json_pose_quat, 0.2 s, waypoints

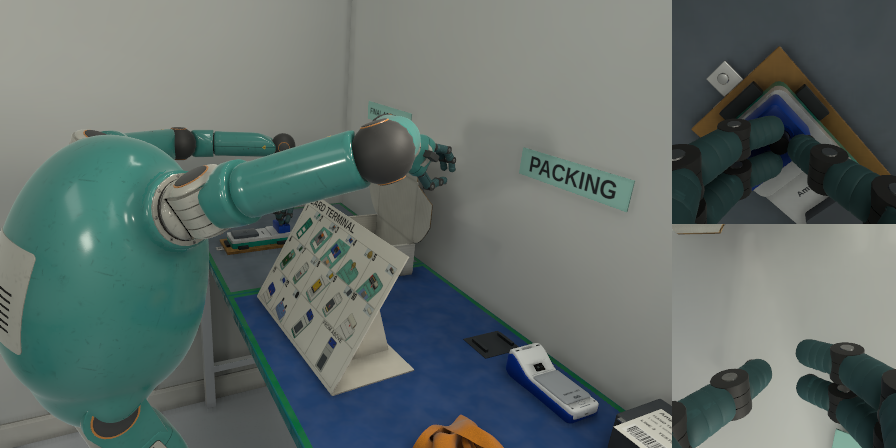R 618 -344 350, 87 -8 -49, 49 5 87, 13, tips 0 -16 145, 12 15 146, -12 15 147. L 603 210 84, -1 0 -100, -92 -40 1, 2, tips 0 11 145, 12 -8 146, -12 -8 146. Base. Camera -411 -975 659, 68 64 -35, 70 -72 4
{"right": {"position": [0.618, -0.344, 0.350], "rotation": [0.389, 0.610, 0.610, 0.323], "gripper": 0.013, "thumb": [0.000, -0.016, 0.145], "index": [0.012, 0.015, 0.146], "middle": [-0.012, 0.015, 0.147]}, "left": {"position": [0.603, 0.210, 0.084], "rotation": [0.002, 0.835, -0.550, -0.003], "gripper": 0.002, "thumb": [0.000, 0.011, 0.145], "index": [0.012, -0.008, 0.146], "middle": [-0.012, -0.008, 0.146]}, "base": [0.000, 0.000, 0.000]}

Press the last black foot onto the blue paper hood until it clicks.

{"right": {"position": [0.618, -0.343, 0.349], "gripper": 0.014, "index": [0.012, 0.016, 0.146], "middle": [-0.012, 0.014, 0.147]}, "left": {"position": [0.603, 0.211, 0.084], "gripper": 0.011, "thumb": [0.000, 0.016, 0.146], "index": [0.012, -0.014, 0.147], "middle": [-0.012, -0.013, 0.146]}}
